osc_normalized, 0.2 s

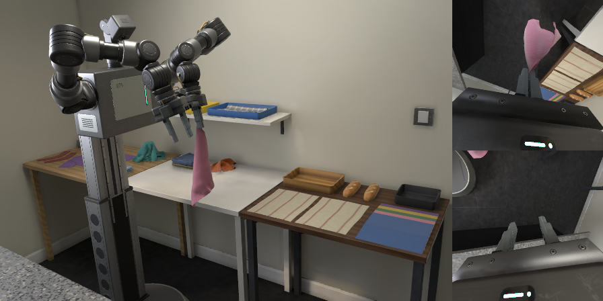R 577 -211 1312, 32 10 -94, 90 29 34, 46. L 466 28 1285, 26 -8 -96, -14 98 -12, 2. Base. Camera 1448 -1204 1645, -55 78 -29, 83 56 -6

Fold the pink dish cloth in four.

[0.000, 0.005, 0.000, 0.000, 0.000, 0.000, 0.16, -0.002, 0.001, -0.001, 0.000, 0.000, 0.000, 1.00, 0.000, 0.000, 0.148]
